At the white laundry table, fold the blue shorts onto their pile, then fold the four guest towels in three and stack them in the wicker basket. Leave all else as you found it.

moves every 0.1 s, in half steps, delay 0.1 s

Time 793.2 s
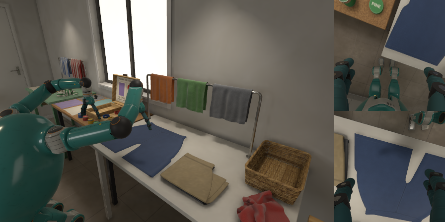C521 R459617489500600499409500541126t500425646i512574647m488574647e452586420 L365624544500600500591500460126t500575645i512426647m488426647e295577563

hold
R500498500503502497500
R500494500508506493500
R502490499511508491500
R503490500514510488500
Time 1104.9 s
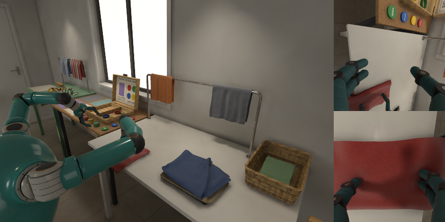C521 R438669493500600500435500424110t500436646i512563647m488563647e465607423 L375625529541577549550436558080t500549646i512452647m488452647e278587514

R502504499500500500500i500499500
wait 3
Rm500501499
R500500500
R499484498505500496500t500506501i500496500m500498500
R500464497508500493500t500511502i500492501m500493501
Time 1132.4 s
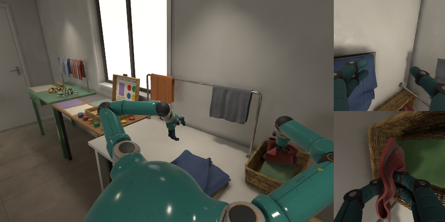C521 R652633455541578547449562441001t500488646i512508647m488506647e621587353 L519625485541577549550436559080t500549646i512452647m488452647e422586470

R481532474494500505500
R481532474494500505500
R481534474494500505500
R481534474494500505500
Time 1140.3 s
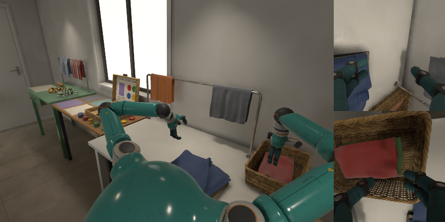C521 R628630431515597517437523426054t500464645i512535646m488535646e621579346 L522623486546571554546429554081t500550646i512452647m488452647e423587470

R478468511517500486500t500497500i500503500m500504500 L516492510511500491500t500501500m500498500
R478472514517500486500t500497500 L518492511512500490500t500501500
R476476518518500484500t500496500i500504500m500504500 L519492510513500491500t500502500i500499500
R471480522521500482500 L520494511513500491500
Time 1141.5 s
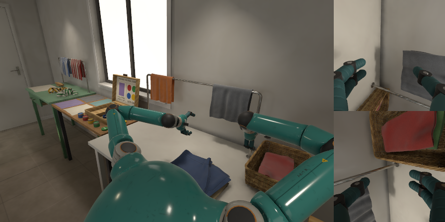C521 R608616450549566557457576450074t500454645i512545646m488545646e616572351 L537617495560539570525408530089t500554646i512447647m488448647e431592475

R464496544526500481500t500497500i500504500m500504500 L527498519518500487500t500501500i500499500m500498500
R468498543524500479500t500497500e475504551 L530498522518500487500
R474498541524500479500t500497500i500503500m500503500 L530498522517500486500t500502500i500498500
R479500537524500479500i500503500m500503500 L530498522517500486500m500499500
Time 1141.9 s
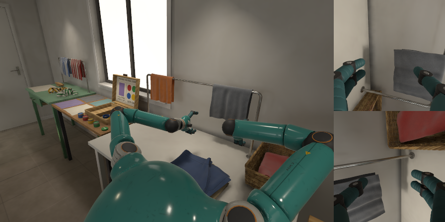C521 R600614460558545568471589466082t500450645i512549647m488549646e611573362 L543616500563524574516403518092t500555646i512447647m488446647e436596478

R485504534524500479500t500497500i500503500m500503500 L531500521517500486500m500499500
R489504536523500480500 L532500522517500486500e526520512
R493504538521500482500t500497500i500503500m500503500 L531500524516500488500t500501500i500498500m500498500
R499504538521500482500 L530498522516500488500
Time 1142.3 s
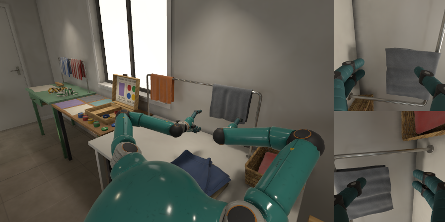C521 R596614468564522574485597483088t500447646i512552647m488552646e607577372 L550616505564508576505400506094t500556646i512445647m488445647e442601480

R501504538521500482500t500498500i500503500m500503500 L530500522514502488500t500502500
R504504539520500483500t500498500 L530500522514502488500
R506506537518500484500t500497500i500503500m500503500 L527500522514500488500i500499500m500499500
R507504536518498484500t500498500i500502500m500502500 L527500522512500490500
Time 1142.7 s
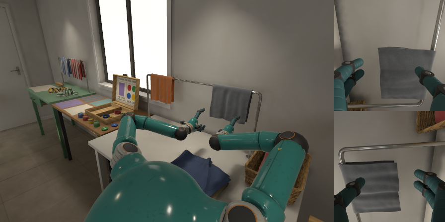C521 R596614477565502576499600499093t500445646i512555647m488555646e603583380 L557615510565493576496400495097t500558646i512444647m488444647e448607482

R507504533517498486500t500498500i500502500m500502500 L525500520512500490500m500499500
R510504531515500487500 L524502519512500490500
R511506528515500487500t500498500i500502500m500502500e481524524 L523502517511500491500t500501500i500499500m500499500
R509506526514500488500 L522500516510500494500
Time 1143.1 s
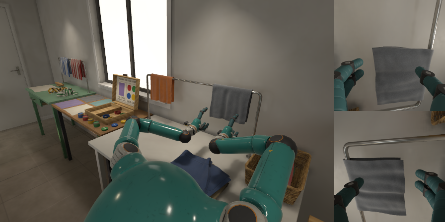C521 R598614484564485575509599512097t500442646i512557647m488557646e600590386 L563615515564481575487402486098t500558646i512443647m488443647e454612483

R508504522511500491500 L517500514509500495500
R508502512506500495500 L509500508
hold
R500500500
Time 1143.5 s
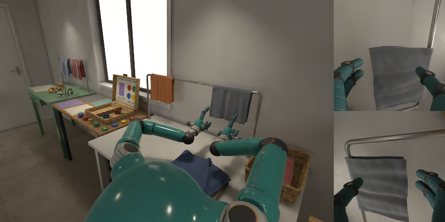C521 R600615489563475573516597519099t500441646i512558647m488558646e597594389 L566615518563474574484403480099t500559646i512443647m488443647e457615483

hold
R503500503t500502500i500498500m500498500 L501500504t500498500i500502500m500502500
R517496520t500506500i500497500m500496500 L517498523t500494500i500503500m500503500
R531496536t500504500 L532494541499500498500t500496500i500502500m500502500
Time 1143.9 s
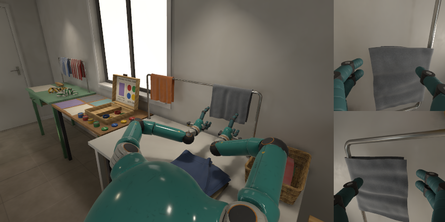C521 R601615490563475574516597520098t500442646i512557647m488557646e597594389 L567615519563474574484403480098t500558646i512443647m488443647e458615483

R537500542t500507501i500495501m500495501 L538498544t500499500
R532504541t500516500i500487501m500487501 L534504539500500500500t500490500i500508500m500508500e533502498
R529504533t500501500i500496500m500496500 L529504533t500500499i500502500m500502500e530500498
R523502527t500499499i500497499m500496499 L523502527t500498500i500504500m500504500
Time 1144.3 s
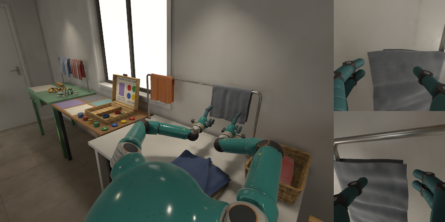C521 R608615499563474573516597520078t500453646i512549647m488549647e595598391 L575614528562474574483403480087t500551646i512448647m488448647e464616483

R517500520t500495499i500500499m500501499 L517500520t500501500i500503500m500503500
R510494512t500500499i500497500m500498500 L510494512t500498500m500504500
R504488505t500503500i500497500m500498500 L502488506t500497500i500504500m500504500
R500486500t500507500i500495500m500494500 L500486500t500496500i500504500m500504500
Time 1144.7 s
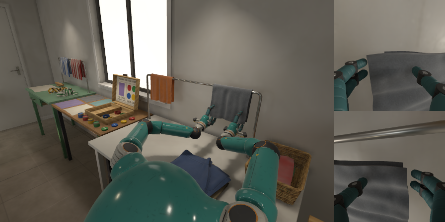C521 R612614503563474573516597520080t500450645i512547647m488547646e593600393 L578614532562474574483403480083t500551646i512451647m488451647e469617482

R497486497t500518499i500487499m500485499 L497486497i500504500m500504500
R496488495t500503500i500495500m500495500 L496486495t500493500i500504500m500504500
R495488494t500501500i500497500 L495488494t500497500i500504500m500505500
R495490494t500506500i500494500m500495500 L495492494t500494500i500504500m500505500
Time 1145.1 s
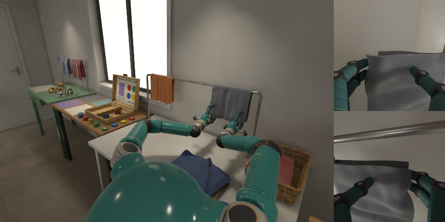C521 R611611502563475574516597520061t500460645i512539646m488538646e593598392 L577611531562474574483403480074t500546646i512455647m488455647e468615483

R493494492t500513499i500491499m500491499 L493496492t500499500i500504500m500505500
R493498492t500518497i500487498m500486498 L493498492t500497500i500505500m500504500
R498498494t500513498i500489499m500488499 L495500494i500502500m500502500
R499500498 Lt500483497i500512498m500512498
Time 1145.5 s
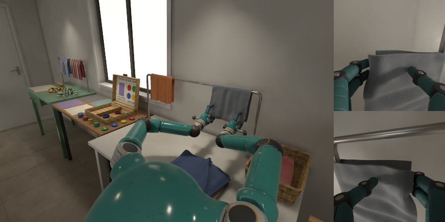C521 R610610500563474573516597520040t500472644i512530645m488529645e594596391 L576610530562474574483403481066t500543646i512460647m488460647e466614483

Rt500502500 Lt500470493i500521496m500522496
Rt500500501i500498501 Lt500469492i500524495m500524495
Rm500499501 Lt500480494i500518496m500518496
Rt500499502 Lt500494500i500509499m500509499
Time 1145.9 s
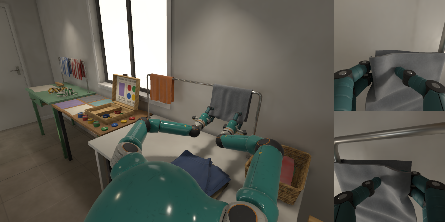C521 R610610500563474573516597520030t500477644i512525646m488523645e594596391 L576610529562474574483403480017t500515640i512480643m488481643e466614483

Rt500499501 Lt500503504i500502502m500502502
Rt500495502i500504501m500505501 Lt500506505i500499503m500499503
Rt500487501i500512501m500513501 Li500498502
Rt500486500i500513500m500514500 Lt500503502i500499501
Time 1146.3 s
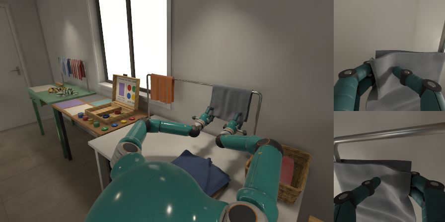C521 R610610500563474573516597520034t500474645i512526647m488525646e594596391 L576610529562474574483403480014t500515643i512484645m488485645e466614483

Rm500511500 Li500499501m500500501
Lt500502501m500499501
Rt500498500 Lt500502501i500499501
Ri500501500
hold
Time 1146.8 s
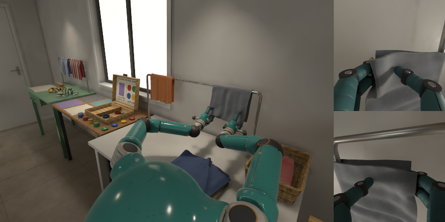C521 R610610500563474573516597520059t500461645i512537646m488538647e594596391 L576610529562474574483403480019t500519645i512482646m488484646e466614483

hold
hold
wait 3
Lt500501500
Li500499500
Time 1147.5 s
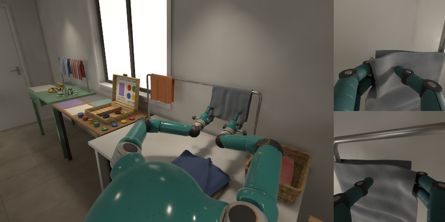C521 R610610500563474573516597520059t500461645i512537646m488538647e594596391 L576610529562474574483403480019t500519645i512482646m488484646e466614483

Rt500502500i500499500m500499500 Lt500497500i500502500m500502500
R500502500t500509499i500493499m500493499 L501500502t500490497i500508498m500507498
R500504500t500505500i500495500m500495500 L501502502t500480491i500516494m500515494
R498506501t500501500i500499500m500499500 L501504502t500473485i500523490m500522490
R500506503t500508499i500494500m500494500 Lt500478488m500519492
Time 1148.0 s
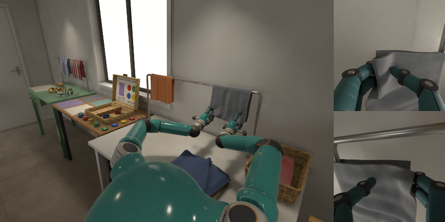C521 R610611500563474573516597520049t500467645i512533646m488533646e594597391 L576610530562474574483403480000t500507640i512491643m488492643e466614483

R501504502t500501500i500499500m500499500 L500504500t500485493i500513495m500514495
R501504502t500504500i500496500m500495500 L500506500t500483491i500514494m500516493
R501504502t500503500i500496500m500495500 L501506502
R501506502t500504500 L501504502t500481489i500517492m500518491
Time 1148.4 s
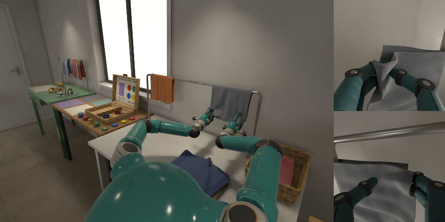C521 R610612501563474574516597520044t500469645i512531646m488531646e594597392 L576611530562474574483403480000t500505641i512493643m488493644e466615483

R503506500t500504500i500496500m500495500 L500504500
Rt500504500i500496500m500495500 L500504500t500480488m500519491
R501504502t500504500i500496500 L501504502t500479487i500518491
R501506502t500504500i500491500m500496500e494496502 L501504502
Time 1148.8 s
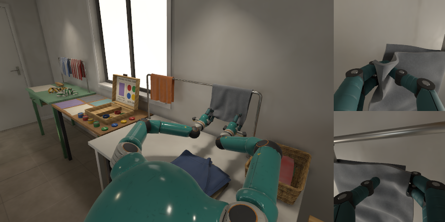C521 R610613501563474574516597520033t500474645i512526646m488525646e594598392 L576612530562474574483403480000t500505641i512493644m488494644e467616483

R501506502t500504500i500496500m500496500e495500504 L500504500m500519490
R501504502t500509500i500491500m500496500e500504500
R501506502t500504500i500496500m500496500e500504500 L500502500
R500504500t500509500i500494500m500490500
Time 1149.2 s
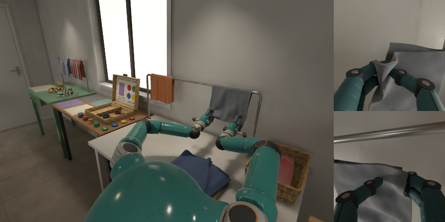C521 R611614501563474573516597520021t500481645i512519646m488520646e593599392 L576613530562474574483403481000t500505641i512494644m488494644e467616483

R498506501t500504500i500496500m500496500 L500502500
R500506503i500496500m500495500 L500502500
R501506502t500504500i500496500m500495500
Ri500496500
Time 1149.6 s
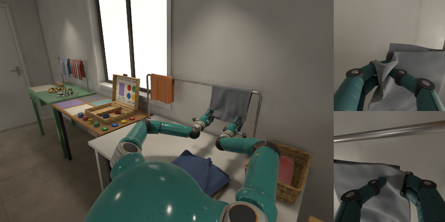C521 R611615502563474574516597520011t500486645i512514646m488514646e593599393 L576613530562474574483403481000t500505641i512494644m488494644e467616483

Ri500496500m500495500
R501500502t500504500i500496500m500495500
Rt500504500i500496500m500495500
Ri500496500m500495500
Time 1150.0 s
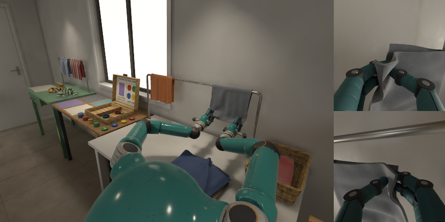C521 R611616502563474573516597520002t500490645i512509646m488509647e593600393 L576613530562474574483403481000t500505641i512494644m488494644e467616483

Rt500504500i500495500m500494500
Rt500505500i500495500m500494499
Rt500506500i500494500m500493499
Rt500501499i500493499
Rt500513494i500489495m500488495
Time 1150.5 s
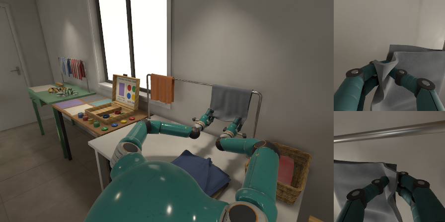C521 R611616502563474574516597520000t500491647i512507648m488507648e593600393 L576613530562474574483403481000t500505641i512494644m488494644e467616483

Rt500526485i500479489m500478488
Rt500537476i500472483m500471482
hold
hold
R492492491i500474484 L493494492
